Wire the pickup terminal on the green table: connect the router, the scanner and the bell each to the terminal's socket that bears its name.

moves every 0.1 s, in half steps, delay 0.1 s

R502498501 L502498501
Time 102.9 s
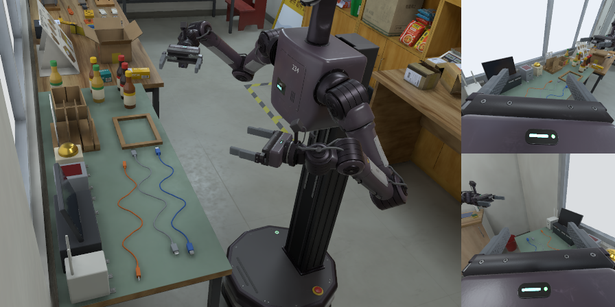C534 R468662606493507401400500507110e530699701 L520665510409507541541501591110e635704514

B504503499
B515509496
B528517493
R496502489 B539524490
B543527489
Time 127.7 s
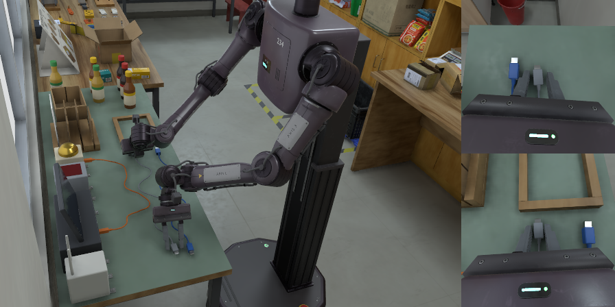C534 R427756611475577559592499540017e499684634 L479756491517577439404500473018e545683503

hold
hold
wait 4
R501472498500496500500 L498474499502504501500
R501448493500492500500 L497452497502510501500
R498452483500482500500 L491454495500520500500
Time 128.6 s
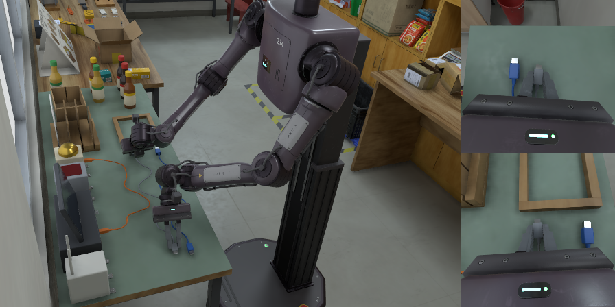C534 R426752611473577558591500542017e497682638 L479752491515578439403499476016e545682498

R495470475500470500500 L484472494498530499500
R491484470500464500500 L478484495500536500500
R491492470500464500500 L477490497500538500500
R493496468499464502500 L478494495499538502500
R493496468499464502500 L477496494499536502500
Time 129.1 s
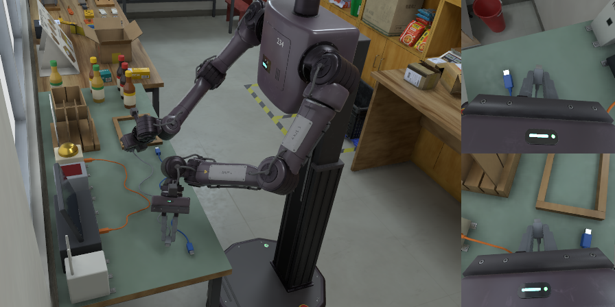C534 R424746604458577548575499566017e498682644 L473746490496577437400500506016e550681492

R493496468500464500500 L478498495500536500500
R493498468500464500500 L477496497500538500500
R494498467499464502500 L478496498502538501500e537516505
R494498467499464502500 L478496498502536501500
R494496464500464500500 L477498497499536502500
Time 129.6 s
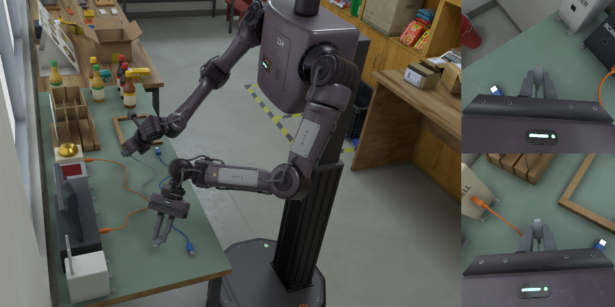C534 R422746595444577531548500588017e502683648 L467746488475578442408500540016e560685491

R494496464500464500500e520510501 L474496497499538502500
R493496461500464500500 L473496498500538500500
R495498459500464500500 L471496497502538501500
R494496457499464502500 L470498496502538501500
R494496454499464502500 L467496496500536500500
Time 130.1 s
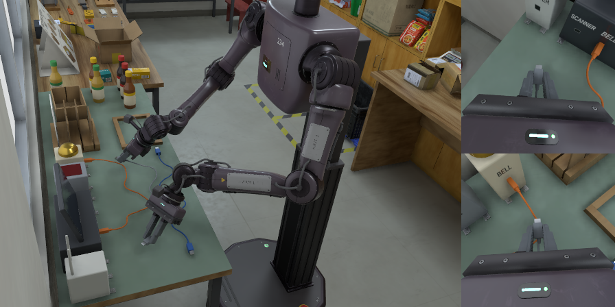C534 R419746584437577511516499599017e506685649 L459746487456577455428499569016e569687491

R493496448500464500500 L460496495499536502500
R493496442498464499500 L453496495500538503500
R491496433498464499500 L445494491500538500500
R488496423500464500500 L442496489500534500500e462496508
R485494418500464500500 L454498490502522501500
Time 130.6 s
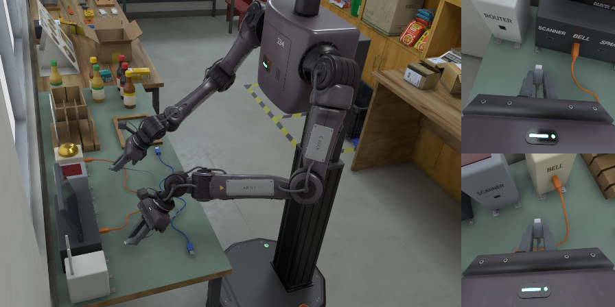C534 R417745568437577488481500598017e504685644 L445745485443577472456500590016e565686492

R484494422500468500500e479500449 L469502493502510501500
R479498447499480502500 L484498494500502500500
R480502474499492502500
R488498493
hold
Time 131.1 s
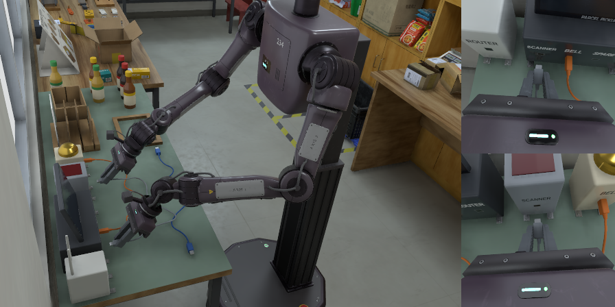C534 R411745553440576476463500593017e500684635 L439745484441577477462499593016e561686493

hold
hold
R502500501
hold
L502500501
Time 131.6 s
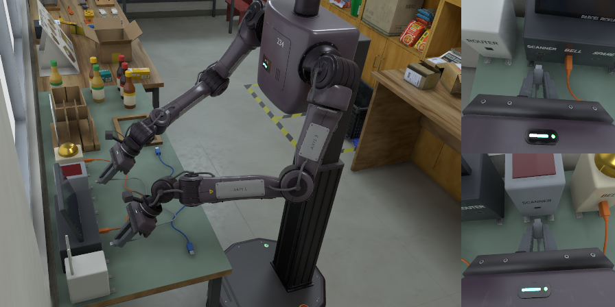C534 R411745553440576476463500593017e500684635 L439745484441577476462499593016e561686493

hold
hold
hold
R485498496 L484496497
R472500493501500498500 L469496493500502500500
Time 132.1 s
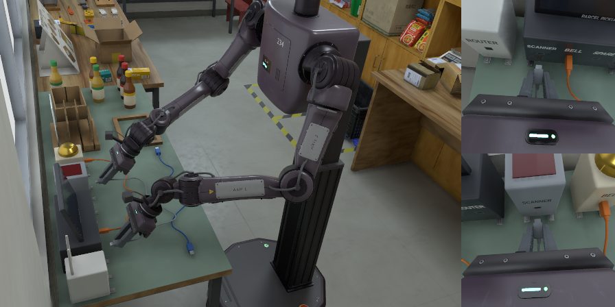C534 R410745552440576476463500593017e499684634 L438745483441577476462499593016e559685493

R471500492 L471498492
R477498494 L478500492
R481494492 L481496492
R481496492 L478496492
R466494488 L465494486499500502500
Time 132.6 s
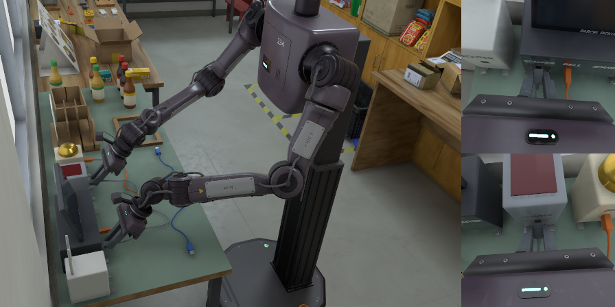C534 R404746550441578477463499593017e495682628 L432745481441578477463500593016e552683494

R459492484 L457492483
R465492486 L463492485
R465492486
R465492486495500506500 L465490486
hold
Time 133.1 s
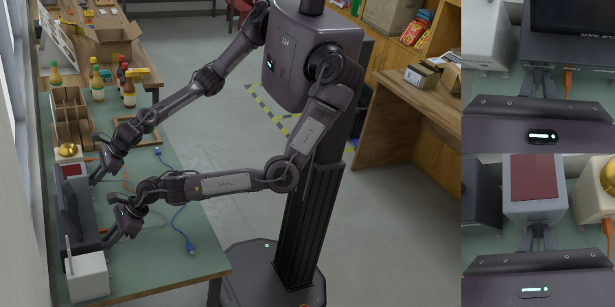C534 R403746550443579478463499593017e493680625 L431745481443579477463501593016e548682495

hold
R466492488 L466492488
R478494492 L476494491
R491496498 L490496497
R497496500 L496496499
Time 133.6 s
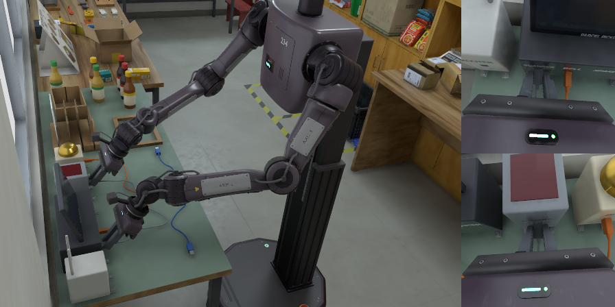C534 R403746550442578477463499593017e494681627 L431745481442578477463500593016e550682494

R502496501 L500496500e510506503
R502496501 L500496500
hold
hold
R502496501499500502517 L500496500500500503517
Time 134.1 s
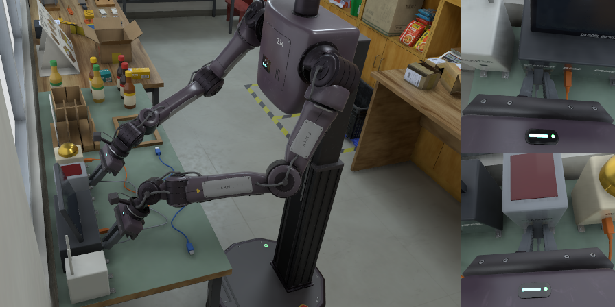C534 R403746550441577476463500593017e495682629 L431745481441578477463500593016e552683494

hold
hold
L502496501499500502500
hold
hold
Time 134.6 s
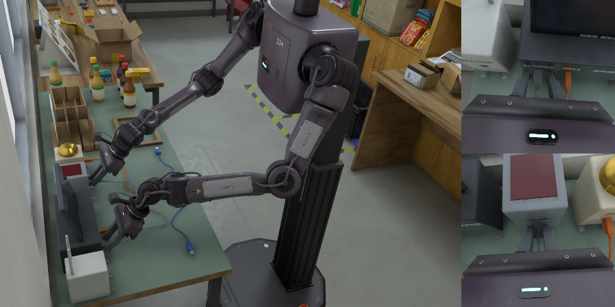C534 R403746550441577476463500593017e495682629 L431745481441577476463500593033e552683494

hold
hold
R511488506e507506501 L510488503
R525468513 L525468510
R544462531500508500500 L553462518500492500503
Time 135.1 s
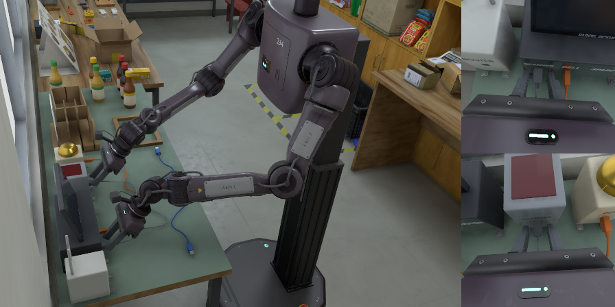C534 R406742551441577476463500593034e497683632 L433742482441577476463500593033e556684493

R560472559500522500500 L579472526500478500500
R565488579500532500503 L592488529500468500504
R560498585501536498500 L588498525500464500500e543504491
R553506580501538498504 L576506521500462500500e525500492
R544508570500538500500 L564508516501462498500
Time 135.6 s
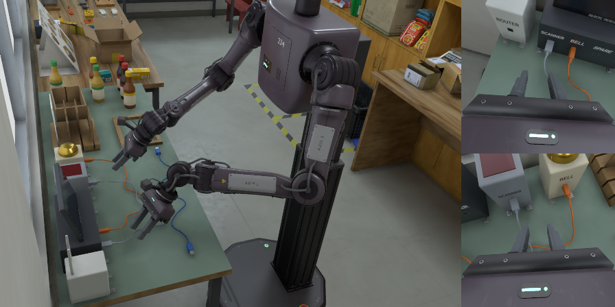C534 R421739571437577493489500599034e506684649 L455739489449577461439499579037e570686490

R539506560500540500505 L557506513501462498500
R537502553501540498500 L550504512498462499500
R535502549501538498500 L548504511498462499500
R530502545500538500500 L546502510500462500500
R529502544500538500500 L544502510500462500500
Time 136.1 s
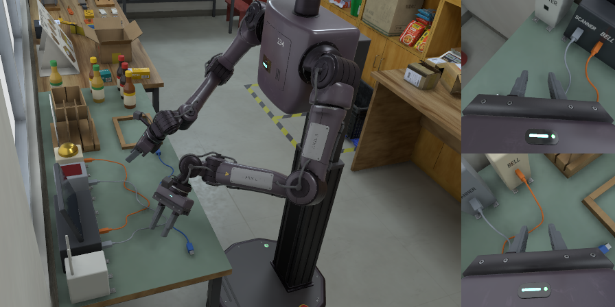C534 R431740585439578516526501597039e503681655 L469741492466578447415499553037e564682484

R528500541500538500500 L542502509500462500500
R528500538501538498500 L539500509501462498500
R528500536501538498500 L538500510501462498500
R526502534500538500500 L540502512501464498500
R526502534500538500500 L540502512500464500500
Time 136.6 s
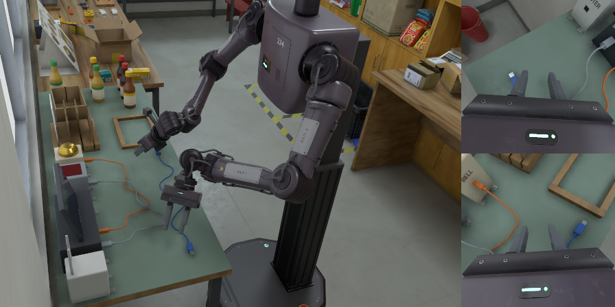C534 R438741596449578536558501581039e497678654 L479741495487578439402499520037e554678482

R527500533501538498500 L540500512500462500500
R527500530501538498500e487496484 L538500510501462498500
R527500530500538500500e489498485 L535502511501466498500
R527500530498536499500e492498491 L529500508500472500500
R529500531498536499500e497500495 L522500505500482500500
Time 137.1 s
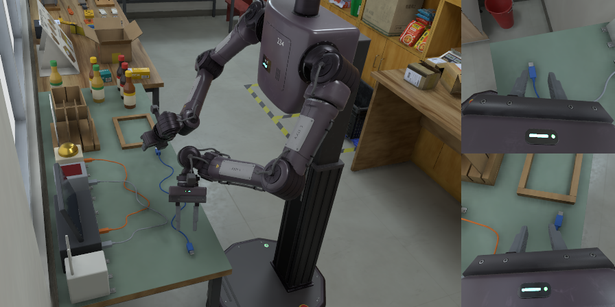C534 R445741604465579551583500556039e494676652 L489742497507578438401499487037e549676484

R529500531500538500500
R526500529501536498500
R521500522501528498500
R515500513500518500500
R508498506500508500500
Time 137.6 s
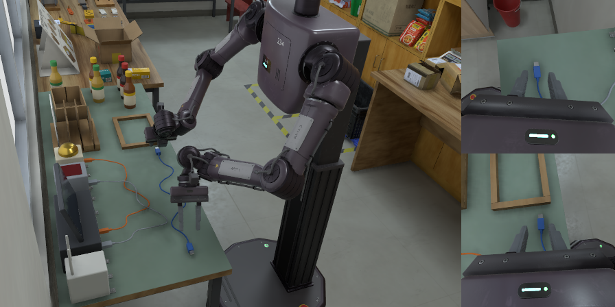C534 R450742611481579559595500530039e494676652 L490742498509578439401500484037e549676484

hold
hold
R498522512 L506532484500496500500
R497544523500498500500 L508564468500494500500
R498552524 L509564474500496500500
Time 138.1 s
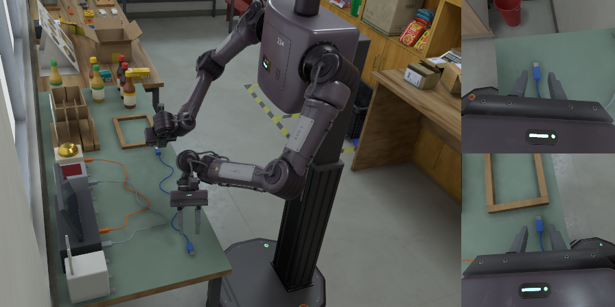C534 R450747614482579559595499530039e497678652 L490749494511578439402500482037e552680488

R496546520500496503500 L507546485500498500500
R497536513 L505526494
R501524506
R503512500
R503502500500500500500
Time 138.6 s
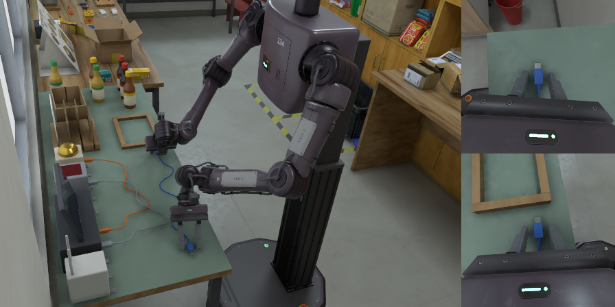C534 R449756617480579559595500532039e503683650 L491756492512578439402500481037e555683492

hold
R502498501500500500461 L502498501500500500462
hold
hold
hold
L501498498
